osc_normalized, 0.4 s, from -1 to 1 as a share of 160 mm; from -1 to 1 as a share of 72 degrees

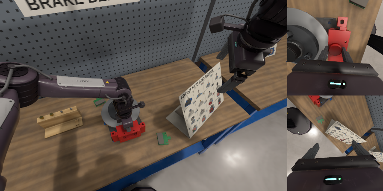R 445 -235 521, 29 0 -96, 94 -19 28, 110. L 466 86 130, -1 0 -100, -95 -32 0, 44. Base. Head 0 50. Camera 135 -1 787, 63 0 -77, 0 -100 0

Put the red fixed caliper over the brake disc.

[-0.002, 0.000, 0.001, 0.000, 0.000, 0.000, -1.00, 0.048, 0.038, -0.005, 0.000, 0.000, 0.000, 0.39, 0.000, 0.000, 0.000, 0.000, 0.000]
